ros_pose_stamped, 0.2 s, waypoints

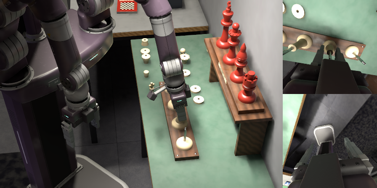R 315 -152 202, 0 0 -100, 0 -100 0, 94. L 425 211 76, 12 13 -98, 75 -67 0, 38. Base. Camera 1048 -726 1163, -49 57 -66, 77 64 -2
right_pose: {position: {x: 0.3153, y: -0.1520, z: 0.2017}, orientation: {x: 1.000, y: 0.000, z: -0.001, w: 0.000}}
right_gripper: {position: 0.0940}
left_pose: {position: {x: 0.4255, y: 0.2107, z: 0.0764}, orientation: {x: -0.909, y: -0.407, z: -0.081, w: 0.036}}
left_gripper: {position: 0.0385}
base: {forward: 0.0000, left: 0.0000, turn_left: 0.000}

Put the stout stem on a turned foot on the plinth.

right_pose: {position: {x: 0.3154, y: -0.1519, z: 0.2017}, orientation: {x: 1.000, y: 0.000, z: -0.001, w: 0.000}}
left_pose: {position: {x: 0.4255, y: 0.2109, z: 0.0785}, orientation: {x: -0.909, y: -0.407, z: -0.082, w: 0.035}}
base: {forward: 0.0001, left: -0.0001, turn_left: 0.000}
